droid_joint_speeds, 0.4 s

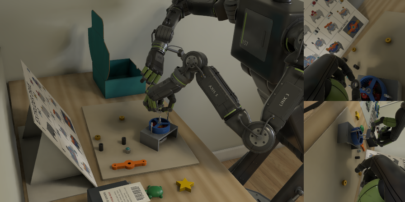R joints 62 72 -83 127 60 -33 -31, 426 -193 920, 54 -6 -84, 11 99 0, 57, tips 15 -2 124, 15 96 126, 6 43 74, -10 40 66, -21 39 59. L joints 34 13 -43 117 16 -99 33, 449 29 924, 0 1 -100, -95 30 1, 8, tips 18 -31 106, 18 -62 108, 6 -44 64, -10 -41 58, -22 -41 52. Torso joints 445. Base. Camera 826 994 1529, -30 -83 -48, -95 32 5

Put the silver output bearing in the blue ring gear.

[0.00, 0.01, 0.00, 0.00, 0.01, 0.00, -0.01, 0.41, 0.000, 0.000, 0.000, 0.000, 0.000, 0.000, 0.000, 0.000, 0.000, 0.000, 0.000, 0.000, 0.000, 0.000, 0.000, -0.01, 0.02, -0.05, -0.02, -0.01, 0.05, 0.03, 1.00, 0.000, 0.000, 0.000, 0.000, 0.000, 0.000, 0.000, 0.000, 0.000, 0.000, 0.000, 0.000, 0.000, 0.000, 0.000, -0.001, 0.000, 0.000, 0.000]
